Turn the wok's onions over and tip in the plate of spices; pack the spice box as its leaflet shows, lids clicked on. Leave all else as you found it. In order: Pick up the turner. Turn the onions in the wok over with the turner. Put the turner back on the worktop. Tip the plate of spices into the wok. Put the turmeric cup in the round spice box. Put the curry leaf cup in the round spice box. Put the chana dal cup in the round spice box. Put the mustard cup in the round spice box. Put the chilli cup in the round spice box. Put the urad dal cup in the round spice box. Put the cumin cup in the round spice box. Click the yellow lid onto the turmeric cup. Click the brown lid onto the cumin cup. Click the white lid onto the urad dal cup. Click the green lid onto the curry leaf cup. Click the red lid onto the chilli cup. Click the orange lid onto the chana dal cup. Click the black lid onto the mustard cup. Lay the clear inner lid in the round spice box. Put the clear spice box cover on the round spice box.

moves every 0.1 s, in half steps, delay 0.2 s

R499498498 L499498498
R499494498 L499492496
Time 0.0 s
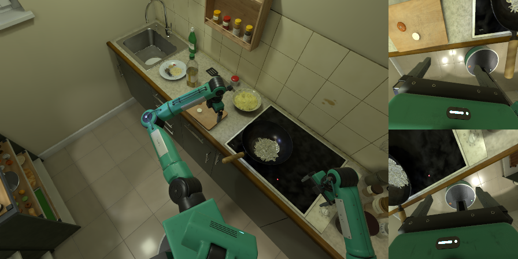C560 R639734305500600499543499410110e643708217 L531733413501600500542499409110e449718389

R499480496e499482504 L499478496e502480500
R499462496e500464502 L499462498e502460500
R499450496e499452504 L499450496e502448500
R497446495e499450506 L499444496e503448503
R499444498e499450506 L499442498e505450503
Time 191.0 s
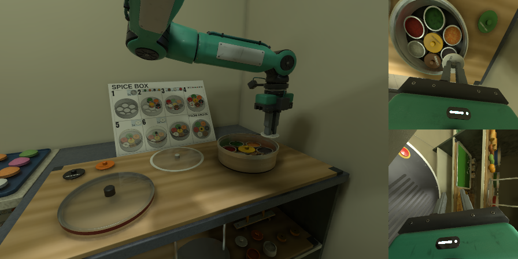C518 R541655268431555547464417543034e629546234 L559552391501600500593499538012e473479372

L403500459e415472455
L425504466
L459512480
L485514492
L498508498
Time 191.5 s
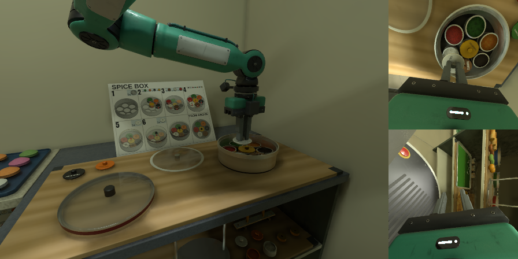C518 R541655268431555547464417543034e629547234 L536553381501600500593499538012e449474361

hold
hold
hold
hold
hold
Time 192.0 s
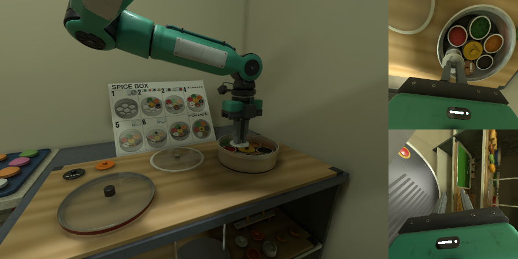C518 R541655268431555547464417543034e629547234 L534555381500600500593500538012e448474359

hold
L500512498
L500526500
L502538500
L502542498
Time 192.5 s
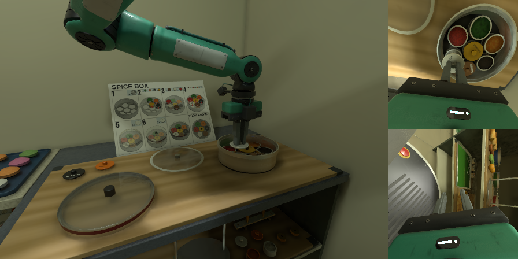C518 R541655268431555547464417543034e629547234 L534556381500600500593500538012e448474359

L501538496
L502526498
L502520498
L500520498
L500522498
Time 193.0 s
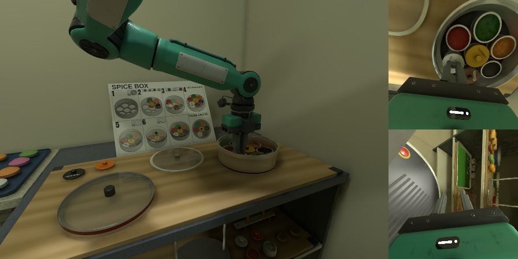C518 R541655268431555547464417543034e629547234 L534566381500600500593500538012e450479359

hold
hold
L500522498500500500516
hold
hold
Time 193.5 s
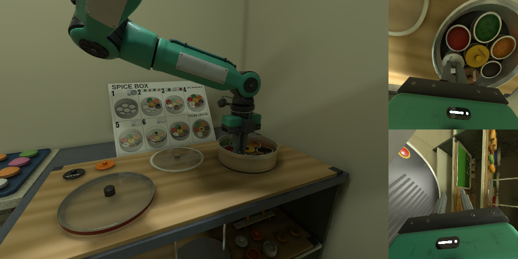C518 R541655268431555547464417542034e629547234 L534566381500600500593500538012e450479359

hold
L497514496
L497500496
L500474500e499484504
L505440503e495470507
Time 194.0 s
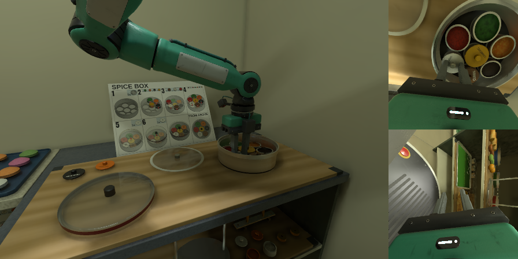C518 R541655268431555547464417543034e629547234 L534566381500600500593500538027e450479359

L521430519
L541450545
L558474567
L567490575
L567496575e577508542
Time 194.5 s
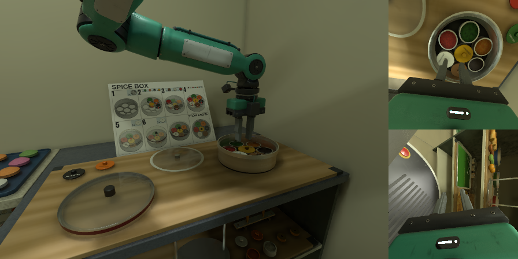C518 R541655268431555547464417543034e629546234 L538555386500600500593500538028e453475362

L567496573e578504540
L565496574
L565498574
L565498576
L567500575
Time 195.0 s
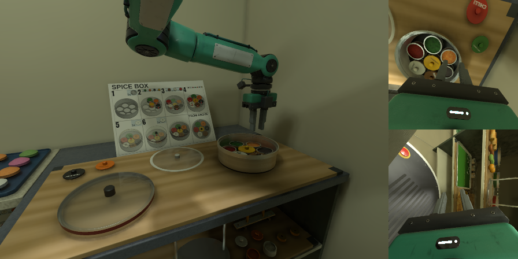C518 R541655268431555547464417543034e629546234 L557554409500600499593500538028e473477373

L557514563
L538540541e566512509
L517552520e542520500
L505544507e526522496
L500528498
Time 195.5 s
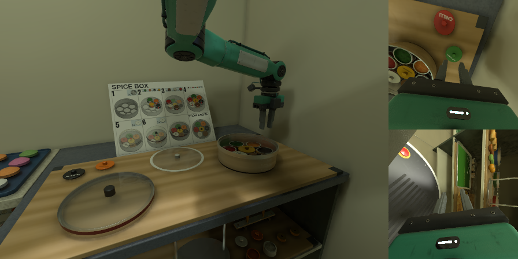C518 R541655268431555547464417543034e629546234 L571560426500600499593500538028e494480378

L499512496
hold
hold
hold
hold
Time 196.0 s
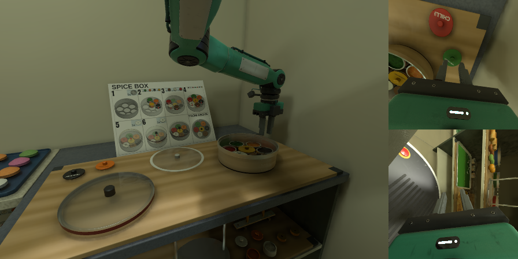C518 R541655268431555547464417543034e629546234 L571565426500600500593500538028e497483377

hold
L498506498
L497516496
L497528496
L500532498
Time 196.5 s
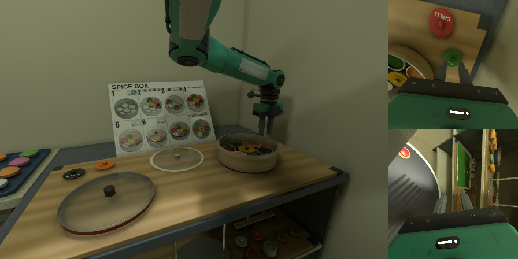C518 R541655268431555547464417543034e629546234 L571566426500600500593500538028e497483377

L500530498
L501520496
L500510498
L500502498
hold
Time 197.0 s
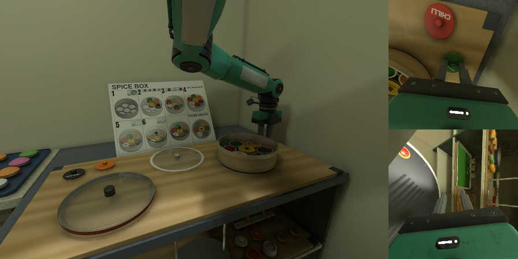C518 R541655268431555547464417543034e629546234 L571573426500600500593500538028e499487376

hold
L500498498500500500471
hold
hold
hold
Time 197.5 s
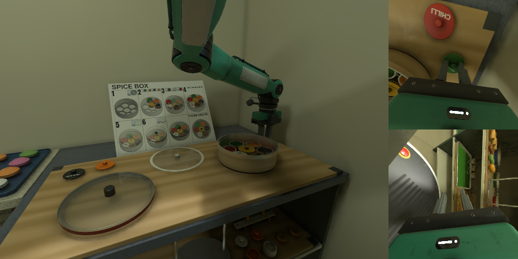C518 R541655268431555547464417543034e629546234 L570574426500600500593500538014e499487376

L502496498
L502482498
L502464498
L498436498
L495414495e476458514
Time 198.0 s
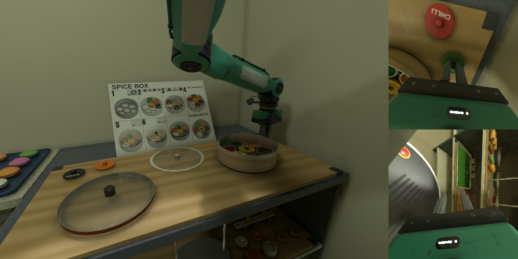C518 R541655268431555547464417543034e629546234 L571571426501600500593500538012e499487376

L478408485e457452512
L458420474
L434448461
L416476449
L410494446
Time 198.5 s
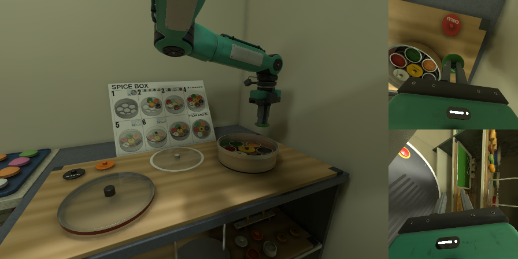C518 R541655268431555547464417543034e629546234 L564551422501600501593499538012e488477378

L410500446
L416506449
L429512455e435488469
L458520472
L486524490
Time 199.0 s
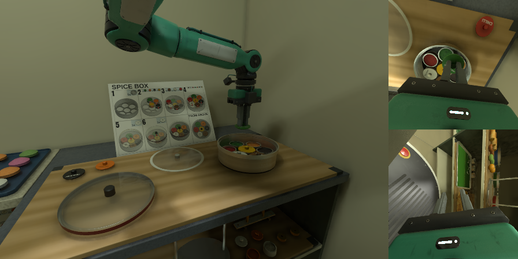C518 R541655268431555547464417543034e629546234 L541550409501600500593499538012e463474369

L500518498
L502506498
hold
hold
L502498498
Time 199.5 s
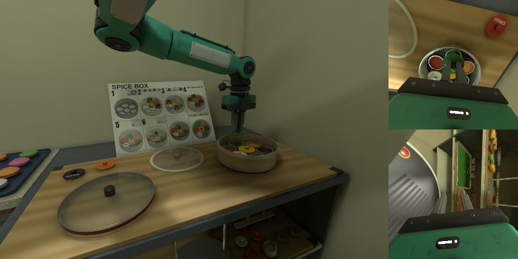C518 R541655268431555547464417543034e629547234 L538555407500600500593500538012e458474366

hold
hold
hold
hold
hold
